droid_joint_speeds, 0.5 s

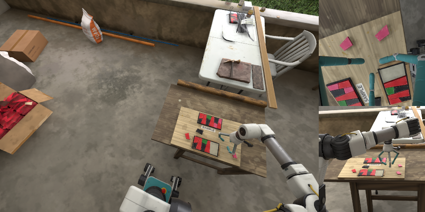R joints 113 60 -122 91 -83 71 71, 559 -343 28, -2 0 -100, -72 69 1, 45, tips 0 -29 167, 25 15 168, -25 15 167. Torso joints 223. Base. Camera 181 16 1026, 43 18 -89, 39 -92 -1

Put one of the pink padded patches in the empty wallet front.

[-0.19, -0.08, 0.07, -0.51, 0.12, -0.06, -0.66, 0.74, 0.000, 0.000, 0.000, 0.000, 0.000, 0.000, 0.000, 0.000, 0.000, 0.000, 0.000, 0.000, 0.000]
